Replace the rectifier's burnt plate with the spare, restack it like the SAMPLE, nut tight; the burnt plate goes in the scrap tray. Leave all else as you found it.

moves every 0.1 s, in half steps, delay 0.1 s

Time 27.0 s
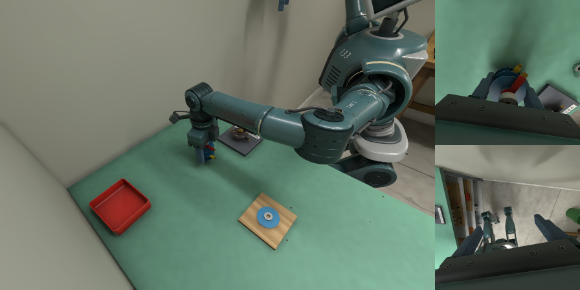C544 R568548501500600500538500592110e635516527 L488627368500600499541500591057e547564322

L499518502
hold
hold
hold
L500500500
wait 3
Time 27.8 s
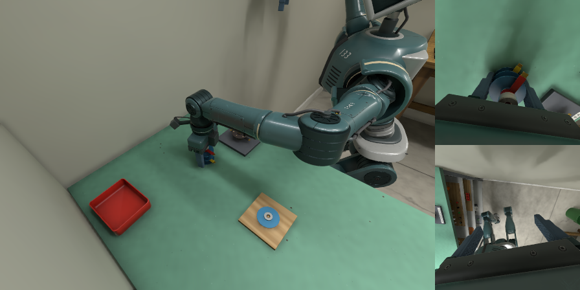C544 R568548501500600500538500592110e635516527 L487630368500600500541500591057e546566323

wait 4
L500500500500500500519
hold
hold
hold
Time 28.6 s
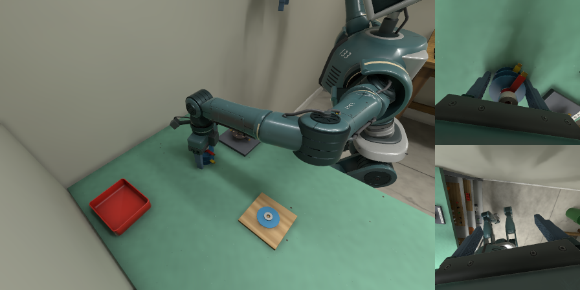C544 R568548501500600500538500592110e635516527 L487630368500600500541500591076e546566323

L500498500
L500490500
L502478501
L503458499
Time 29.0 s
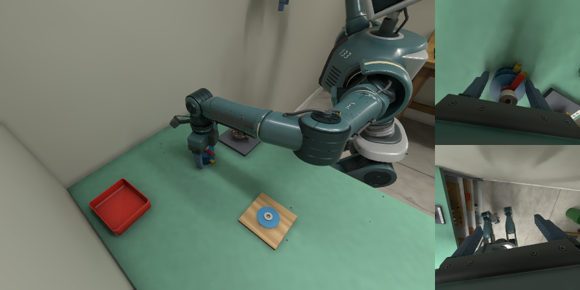C544 R568548501500600500538500592110e635516527 L487628368500600500541500591076e547565322

L501444498
L500438500
L501432503501502503500
L506426506505510511500
